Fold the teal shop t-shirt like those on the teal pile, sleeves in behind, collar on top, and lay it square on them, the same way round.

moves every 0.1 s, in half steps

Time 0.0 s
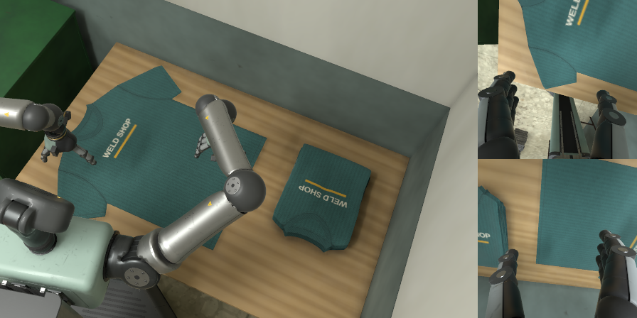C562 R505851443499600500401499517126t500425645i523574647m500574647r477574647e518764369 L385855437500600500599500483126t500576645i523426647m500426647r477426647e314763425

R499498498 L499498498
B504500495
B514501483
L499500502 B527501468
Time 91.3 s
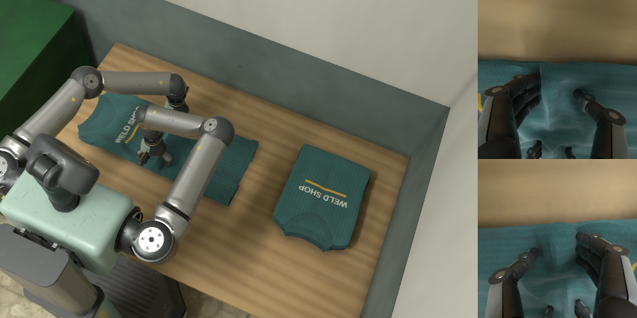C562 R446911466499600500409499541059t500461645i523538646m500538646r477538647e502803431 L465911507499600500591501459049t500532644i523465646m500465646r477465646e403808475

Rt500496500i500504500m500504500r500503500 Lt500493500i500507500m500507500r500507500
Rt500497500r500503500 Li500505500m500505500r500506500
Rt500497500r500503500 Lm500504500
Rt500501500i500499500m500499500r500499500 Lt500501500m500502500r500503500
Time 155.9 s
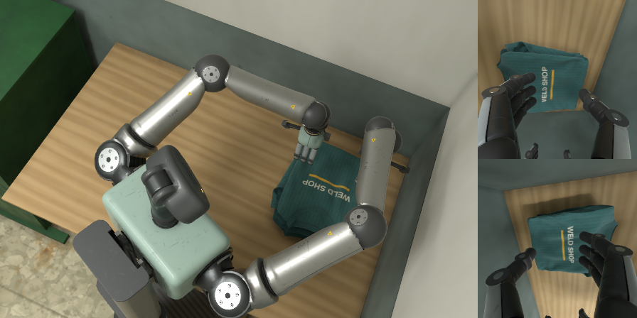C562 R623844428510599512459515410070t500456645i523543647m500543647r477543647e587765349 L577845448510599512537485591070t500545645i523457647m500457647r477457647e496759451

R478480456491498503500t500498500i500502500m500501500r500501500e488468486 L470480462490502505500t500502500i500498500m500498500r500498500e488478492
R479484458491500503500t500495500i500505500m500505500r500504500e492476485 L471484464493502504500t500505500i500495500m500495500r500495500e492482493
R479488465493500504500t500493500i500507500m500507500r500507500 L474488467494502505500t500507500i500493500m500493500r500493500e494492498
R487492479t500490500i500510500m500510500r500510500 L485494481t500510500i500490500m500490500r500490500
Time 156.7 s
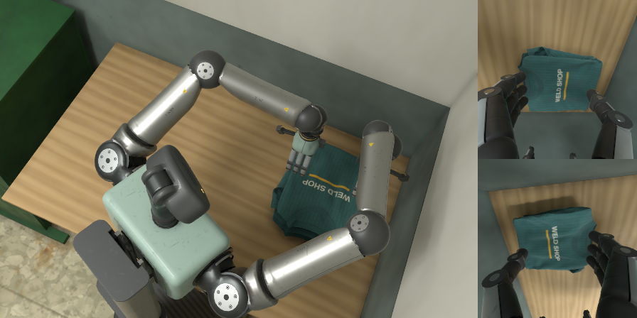C562 R618840417506600505460507409098t500441645i523558647m500557647r477557647e585760344 L570841438505600505540493592098t500559645i523443647m500442647r477442647e493755450

hold
L494502500499508498500
L491508502499516496500
L489512503500520494500
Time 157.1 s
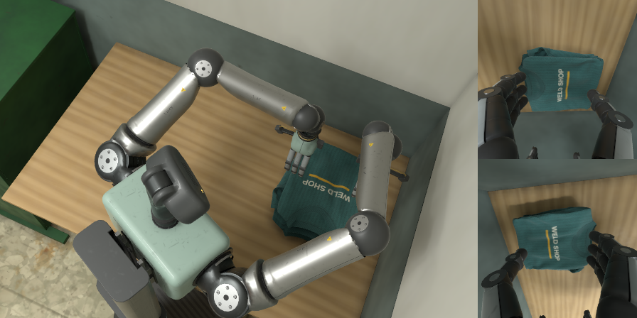C562 R618840416506600505460507409100t500440645i523558647m500558647r477557647e585760344 L569842438507600505545492589100t500559645i523443647m500442647r477442647e492755452

L487512502498522493500
L487512502498524493500
L487514502500524494500
L485514502500526494500
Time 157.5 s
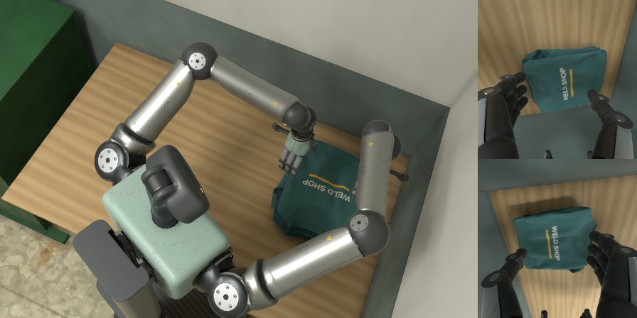C562 R618840417506600505460507409100t500440645i523558647m500558647r477557647e585760344 L567845438513599502559490580100t500560645i523443647m500442647r477442647e488755458

L485516500498528491500
L485518502498528491500
L485520502500530492500
L485522500501530490500
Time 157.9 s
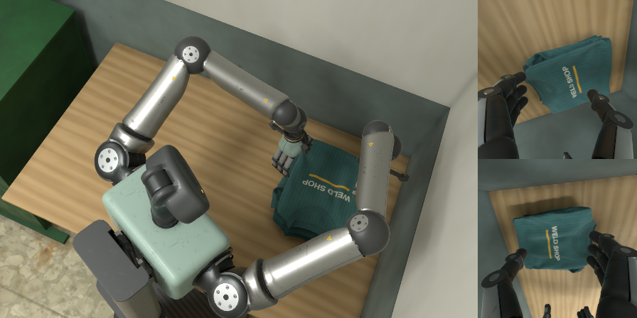C562 R618840417506600505460507409100t500440645i523558647m500558647r477557647e585760344 L565849438519598499575487565100t500560645i523443647m500442647r477442647e483757463

L485522500501530490500
L485524500501532490500e482508520
L485526500501532490500
L486526498501530490500
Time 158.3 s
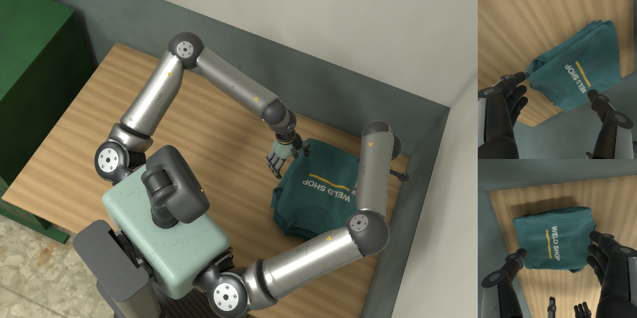C562 R618840417506600505460507409100t500440645i523558647m500558647r477557647e585760344 L563855438525597495587480545100t500560645i523443647m500442647r477442647e478758468

L486528498503530490500
L486528498503530490500
L489528497501528490500
L490530497501528490500
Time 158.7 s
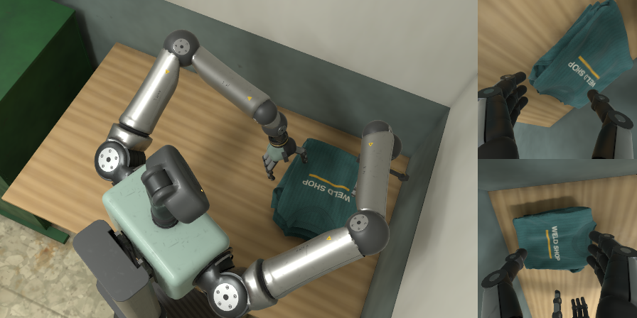C562 R618840417506600505460507409100t500440645i523558647m500558647r477557647e585760344 L560861438530595490593473524100t500560645i523443647m500442647r477442647e475762473

L490530497503528489500
L491528495503526489500
L493530496503526490500
L493530494503524490500
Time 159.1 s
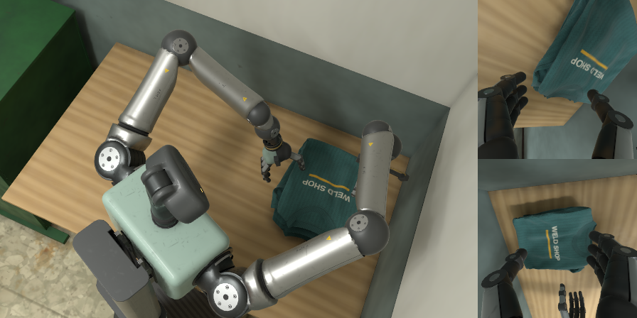C562 R618840417506600505460507409100t500440645i523558647m500558647r477557647e585760344 L559868437535593486594465504100t500560645i523443647m500442647r477442647e473767476

L495530494503522490500
L495530494503520490500e502518509
L496528493503520490500
L495528490503518490500
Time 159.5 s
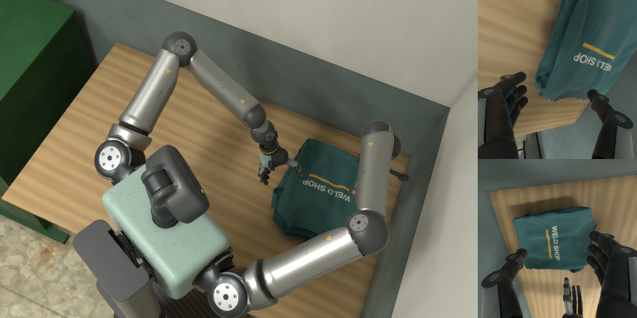C562 R618840417506600505460507409100t500440645i523558647m500558647r477557647e585760344 L559875436539590482590459488100t500560645i523443647m500442647r477442647e473770478

L495528488503516489500
L495528488503516489500e500534515
L495528488503514490500e496544520
L495526490505512491500e500540515
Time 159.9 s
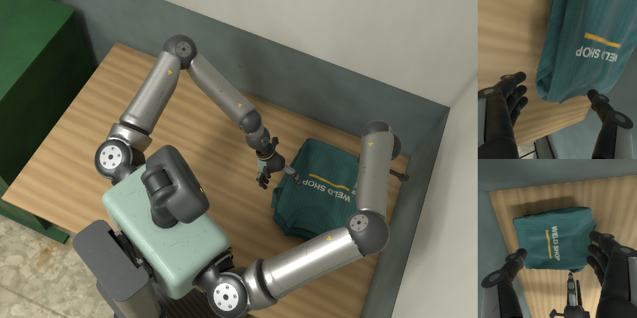C562 R618840417506600505460507409100t500440645i523558647m500558647r477557647e585760344 L558882433543588479585453476100t500560645i523443647m500442647r477442647e473777482

L495524490505510491500
L495520488502510492500
L495520488502510492500
L495518490504508493500
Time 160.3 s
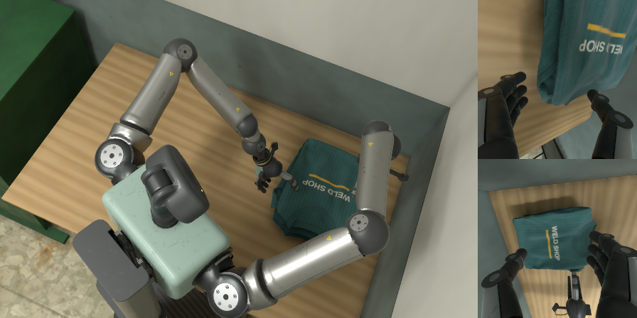C562 R618840417506600505460507409100t500440645i523558647m500558647r477557647e585760344 L558886431546586478580449469100t500560645i523443647m500442647r477442647e473782483

L496516493504506495500e500526506
L497510495
hold
hold
